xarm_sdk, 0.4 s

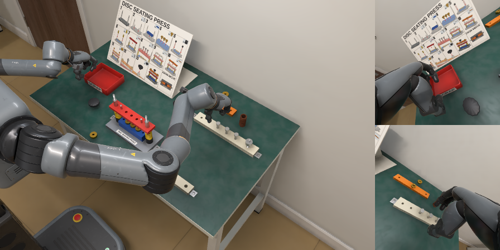R 683 -289 162, -1 1 -100, 100 -3 -1, 51, tips 17 13 124, 27 81 125, 6 80 125, -13 40 67. L 490 259 145, 0 0 -100, -97 -26 0, 19, tips 17 -22 108, 26 -70 109, 6 -44 75, -13 -40 67. Base. Camera -29 -815 1222, 45 42 -79, 69 -73 0
right.set_servo_cartesian([683.2, -289.3, 161.8, -179.5, -0.5, 88.5])
right.set_gripper_position(454)
right.move_thumb(16.8, 12.8, 123.5)
right.move_index(26.6, 80.7, 124.6)
right.move_middle(5.6, 80.4, 124.6)
right.move_ring(-13.1, 40.2, 67.0)
left.set_servo_cartesian([490.1, 259.0, 144.7, -179.9, -0.1, -75.2])
left.set_gripper_position(166)
left.move_thumb(17.0, -21.8, 107.9)
left.move_index(26.1, -70.3, 109.1)
left.move_middle(5.6, -43.7, 75.1)
left.move_ring(-13.1, -40.0, 66.8)
base.move(0.0, 0.0, 0.0)

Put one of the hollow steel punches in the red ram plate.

right.set_servo_cartesian([727.6, -349.6, 117.1, -180.3, -0.3, 87.2])
right.set_gripper_position(457)
right.move_thumb(17.0, 12.6, 123.5)
right.move_index(26.9, 80.2, 124.6)
right.move_middle(5.6, 80.4, 124.5)
right.move_ring(-13.1, 40.2, 67.1)
left.set_servo_cartesian([489.9, 258.9, 144.4, -180.0, -0.1, -75.2])
left.move_thumb(17.0, -21.9, 107.9)
left.move_index(26.4, -70.3, 109.0)
left.move_middle(5.6, -43.7, 75.2)
left.move_ring(-13.3, -40.0, 66.2)
